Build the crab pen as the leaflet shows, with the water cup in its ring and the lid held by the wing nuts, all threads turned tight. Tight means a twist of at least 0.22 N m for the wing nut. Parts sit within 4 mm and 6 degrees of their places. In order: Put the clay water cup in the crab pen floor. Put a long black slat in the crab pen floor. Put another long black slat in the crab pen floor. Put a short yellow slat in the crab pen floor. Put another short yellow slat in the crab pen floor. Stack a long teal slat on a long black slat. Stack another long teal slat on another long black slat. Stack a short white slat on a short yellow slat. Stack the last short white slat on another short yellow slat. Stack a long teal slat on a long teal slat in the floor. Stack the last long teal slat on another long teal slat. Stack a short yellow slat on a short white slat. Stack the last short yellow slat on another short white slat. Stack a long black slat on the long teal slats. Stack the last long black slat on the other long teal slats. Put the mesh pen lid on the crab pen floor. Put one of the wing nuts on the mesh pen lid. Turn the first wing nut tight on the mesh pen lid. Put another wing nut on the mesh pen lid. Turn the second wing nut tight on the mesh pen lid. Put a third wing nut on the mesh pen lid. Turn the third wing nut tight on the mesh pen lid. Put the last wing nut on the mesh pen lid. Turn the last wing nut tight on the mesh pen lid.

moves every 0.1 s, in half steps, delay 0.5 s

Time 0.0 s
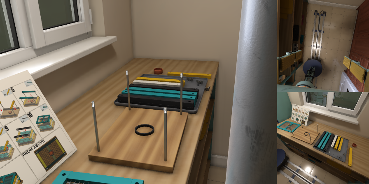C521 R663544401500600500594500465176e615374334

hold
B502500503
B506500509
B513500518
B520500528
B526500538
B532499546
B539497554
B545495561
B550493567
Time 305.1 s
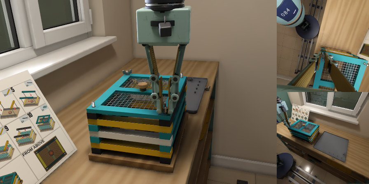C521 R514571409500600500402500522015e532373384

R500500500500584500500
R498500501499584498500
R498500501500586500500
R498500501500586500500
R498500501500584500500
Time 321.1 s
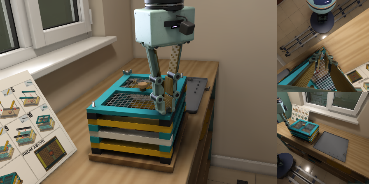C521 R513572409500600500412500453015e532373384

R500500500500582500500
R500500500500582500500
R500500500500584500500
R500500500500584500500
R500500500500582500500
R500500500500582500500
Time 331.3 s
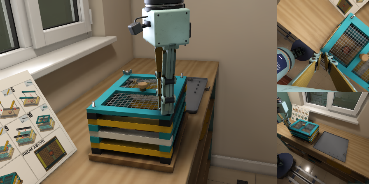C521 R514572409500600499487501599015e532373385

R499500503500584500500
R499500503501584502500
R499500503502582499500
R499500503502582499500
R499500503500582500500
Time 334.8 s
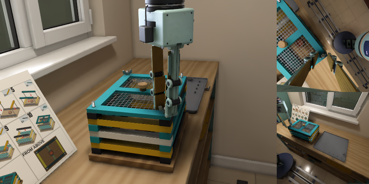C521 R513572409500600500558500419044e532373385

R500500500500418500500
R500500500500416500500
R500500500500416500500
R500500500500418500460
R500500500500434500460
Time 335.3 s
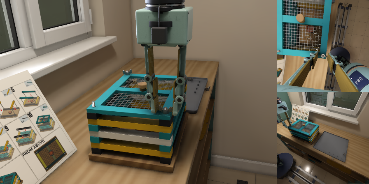C521 R514572409500600500597500474044e532373385

R500500500500454500460
R500500500500474500500
hold
R500500500
R502498499500500500461
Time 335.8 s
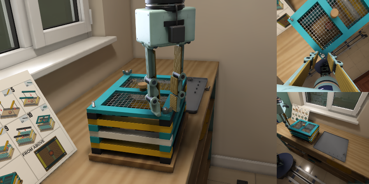C521 R514572409500600500587500549044e532373385

hold
R500500500
hold
hold
R500500500500536500500
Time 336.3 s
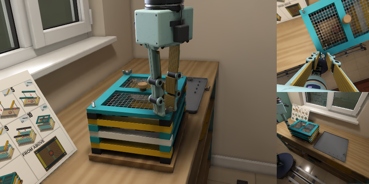C521 R514572409500600499574500567019e532373385

R500500500500570500500
R500500500500582500500
R500500500500582500500
R500500500500584500500
R500500500500584500500
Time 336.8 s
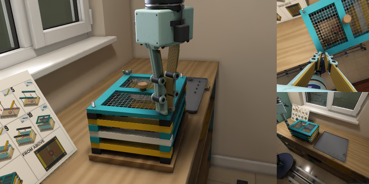C521 R514572409500600500576500565015e532373385

R500500500500584500500
R500500500500584500500
R500500500500584500500
R500500500500584500500
R498500501500586500500
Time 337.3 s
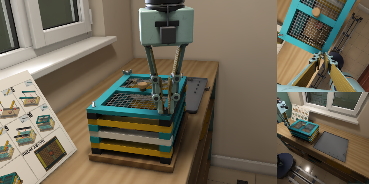C521 R514572409500600500600500496015e532373385

R498500501500586500500
R498500501501574502500
R498500501501554502500
R500500500500498500500
hold
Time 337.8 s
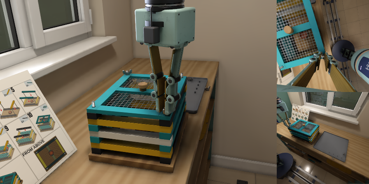C521 R514572409500600500570500428015e532373385

hold
hold
hold
R500500500500498500511
hold
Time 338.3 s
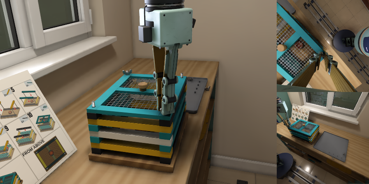C521 R514572409500600500541500409015e532373385

hold
hold
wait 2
R500486500
R500470500
R502456504
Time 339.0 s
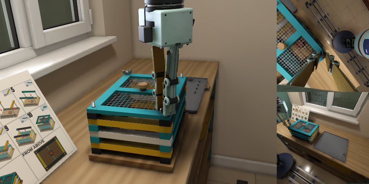C521 R514572409500600500542500409026e532373385

R504458512500502500500
R508472523500506500500
R512486535500506500500
R511496542500506500500
R513498541500506500500
R514498540502506499500
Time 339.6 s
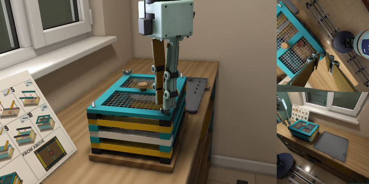C521 R514566409500600500542500409026e536370379

R514500540502506499500
R513500538
R513500541502504499500
R513500541502506499500
R512500539502506499500
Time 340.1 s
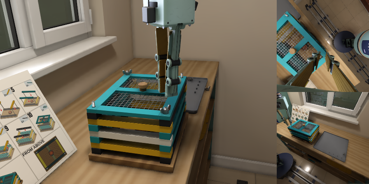C521 R517562419499600499537500407026e542369381

R512500539502506499500
R513498541502506499500
R513500545502506499500
R517500550502506499500
R523500569502508499500
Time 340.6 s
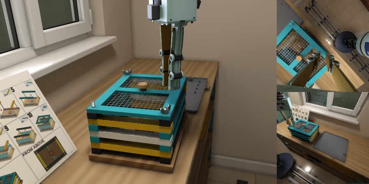C521 R520562428499600499533500406026e544370386

R529500589502510499500
R532502603502512499500
R531502606504514498500
R534500607504514498500
R534500607504514498500
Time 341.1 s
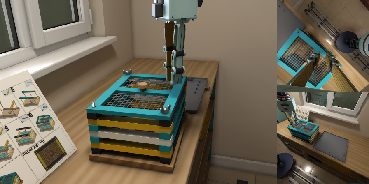C521 R523562440499600499528499404026e547372392

R535502608504514498500
R534502607504514498500
R532506607504514498500
R532510607505514497500
R531518606506514499500
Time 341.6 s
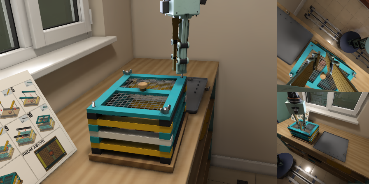C521 R531562466499600498517499401026e552379405

R533520605506514499500
R533526605504514500500
R531532606504514500500
R532538603504514498500
R532540599505514497500
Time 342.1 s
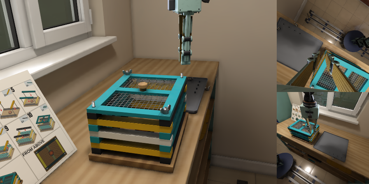C521 R540563494500600498504498400026e558388421

R529546598506514499500
R529548598506514499500
R529552598506514499500
R528552596506514499500
R528550596506514499500
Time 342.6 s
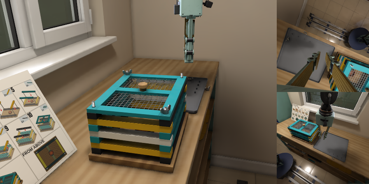C521 R549570521500600497491497400026e562404439

R529552598506512499500
R529552598504512500500
R526552597505514502500
R527552599507514501500
R527552594506514499500
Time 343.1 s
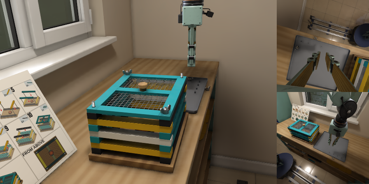C521 R558583549500600498477498403026e567430459

R524546584506512499500
R519542569506510499500
R511532546
R505528527506504499500
R499520512
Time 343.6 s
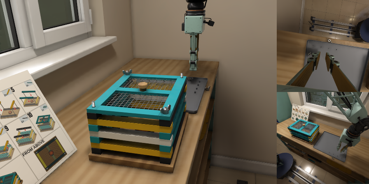C521 R565595572500600497467497406026e572453471

R498512505
hold
R500502500
hold
hold
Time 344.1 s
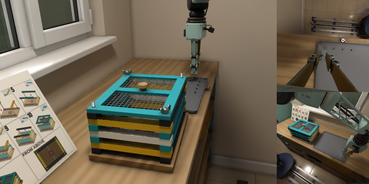C521 R570605588500600498459498409026e574477479

hold
hold
hold
hold
hold
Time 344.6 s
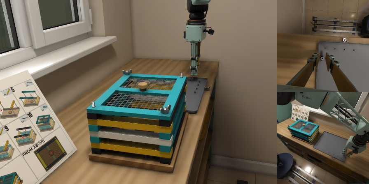C521 R570606588500600500459500409026e574476479

hold
R499502498500504500490
R498502496500510500500
R495502496500520500500
R495502496500530500500
R494504494500536500500
R494504492500536500500
R494502492500532500500
R495502496500526500500
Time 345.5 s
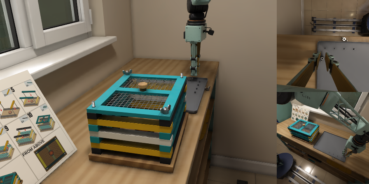C521 R569606587500600500452500412016e574476479

R498504496500520500500
R498504496500516500500
R496504497500512500500
R496506497500512500500
R498516496500510500500
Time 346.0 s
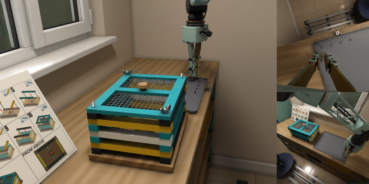C521 R568607586500600500428500430016e573474478

R499522498
R500528500500502500500
R500526500
R500518500
R500508500
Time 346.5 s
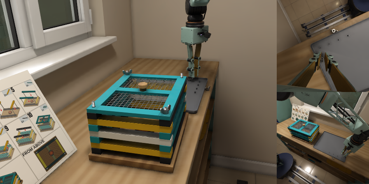C521 R567609585500600500420500440016e572474478

hold
R500500500501500502484
hold
R500500500500500500500
hold
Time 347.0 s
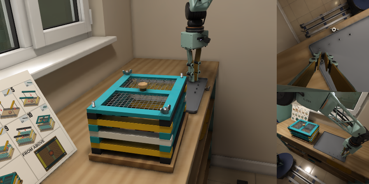C521 R567614585500600500419500441016e572477479

hold
hold
hold
hold
R500486500
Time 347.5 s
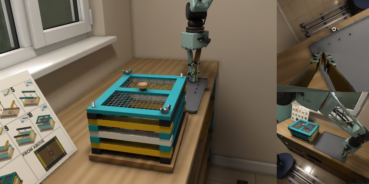C521 R567614585500600500419500441003e573477479

R499468498500498500500
R491444487500488500500
R479428473500478500500
R471422459499470498500
R467422454497464499500
R465426451496462500500
R465426451496462500500
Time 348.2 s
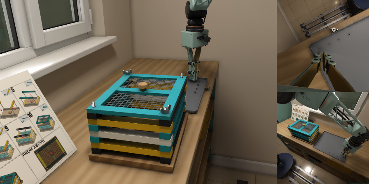C521 R567610585500600501420500440002e572471478

R465428451496462500500
R462430450496462500500
R461434448496462500500
R462440445496462500500
R459448445496462500500
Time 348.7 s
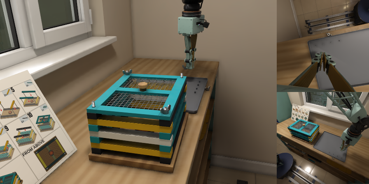C521 R559591574500600502442502419002e567446468

R456454442496460500500
R454460438496460500500
R453466437496462500500
R452472435496462500500
R450478431496462500500
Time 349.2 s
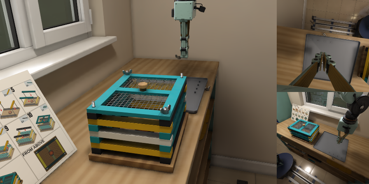C521 R550575561500600502470502405002e563430459

R448484428497462499500
R445490427497462499500
R445496425496462500500
R445498425496462502500
R444500423496462502500
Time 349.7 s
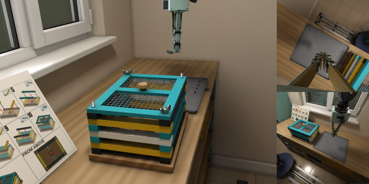C521 R537564543500600502510502400002e555412445

R444498423496460502500
R444500423496462500500
R444502423496462500500
R444500423497462499500
R444500423498462501500
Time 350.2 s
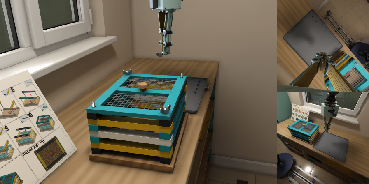C521 R522562523500600502543502410002e547402433

R444498423496462502500
R445500423496462502500
R444500423496462500500
R444500423496462500500
R444500423498462501500
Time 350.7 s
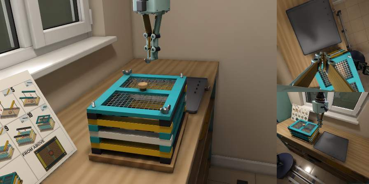C521 R509562505500600501570501428002e540396424

R444500423498462501500
R444498423496462502500
R445502425496462502500
R445502423496462502500
R444498423496462502500
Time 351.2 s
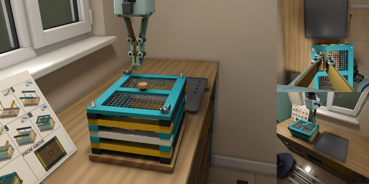C521 R494562485500600501590500457002e531390414

R444498423498462501500
R445500425498462501500
R445502423496462502500
R445500425496462500500
R453500437496468500500
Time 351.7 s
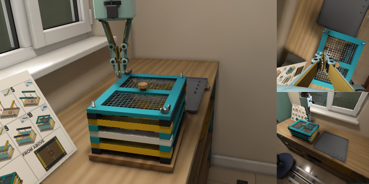C521 R479562464500600501600500491002e523386402

R462500450496474502500
R475506466497482504500
R487510480496490502500
R494512492498496501500
R497508499
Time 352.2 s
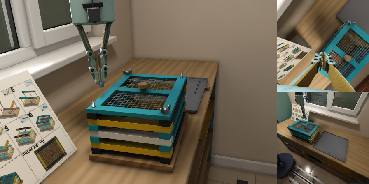C521 R465562444500600501596499526002e514384391

R500504500
R500504500
R500502500
hold
hold
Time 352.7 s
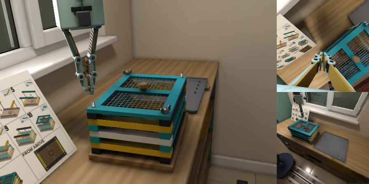C521 R459564436500600500591500541002e510384388

hold
hold
hold
hold
hold
R505502488
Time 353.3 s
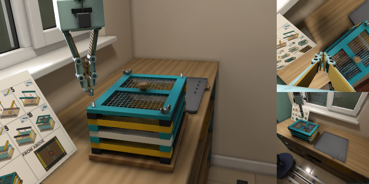C521 R458565435500600500591500541002e509385388

R510504476
R513508473
R510510476
R505506488
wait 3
R500502500
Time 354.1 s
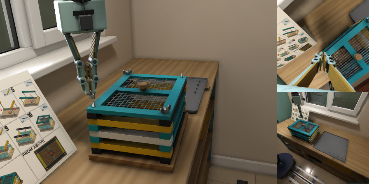C521 R460566431500600500591500541002e510384386

R502502499
R500504500
R500508500
R500512500
R500512500
